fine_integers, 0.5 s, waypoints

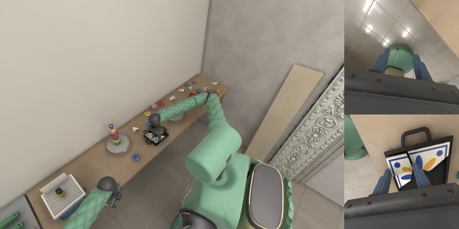R 536 -339 52, 0 0 -100, 95 -31 0, 49. L 518 173 96, 0 0 -100, 18 -98 0, 52. Base. Camera 88 359 1139, 29 -64 -71, -91 -41 -1
53613,-33918,5166,25448,18401,-4,4879,51837,17256,9631,31269,2764,6,5236,0,0,0

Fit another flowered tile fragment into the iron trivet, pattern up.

53915,-34271,4279,25354,18514,0,4346,51832,17194,9599,31328,2781,12,5236,-28,-24,-1
